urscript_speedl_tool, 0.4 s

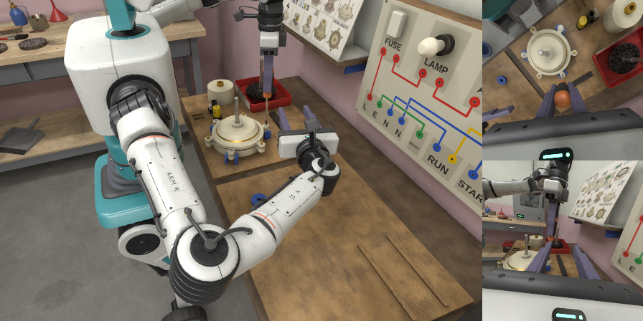R 129 441 675, -8 6 100, 100 -1 8, 56. L 70 441 828, 0 100 0, 9 0 100, 29. Base. Camera 649, -2 67 74, 100 2 0

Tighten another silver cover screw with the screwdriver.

speedl(in_tool([0.000, 0.000, 0.000, 0.00, 0.00, 0.00]), a=5) # right
rq_move(144) # right
speedl(in_tool([-0.001, -0.001, -0.001, 0.00, 0.00, -1.91]), a=5) # left
rq_move(255) # left
set_base([0.000, 0.000, 0.000])
